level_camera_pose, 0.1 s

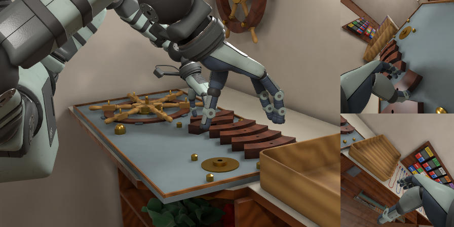R 85 198 658, 0 100 1, 98 0 20, 81, tips 13 -10 103, 18 89 104, 3 90 105, -11 90 102. L 62 380 1320, 0 100 0, -61 0 80, 43, tips 12 -11 104, 19 -66 105, 5 -66 105, -8 -34 55. Base. Camera 438, -2 27 96, 100 7 0
R521549415500600501598500520081t500500500i500500500m500500500r500500500 L516595580500600500439500580043t500500500i500500500m500500500r500500500 B500500500

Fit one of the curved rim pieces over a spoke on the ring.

L515596580500600500439500579042r500499500
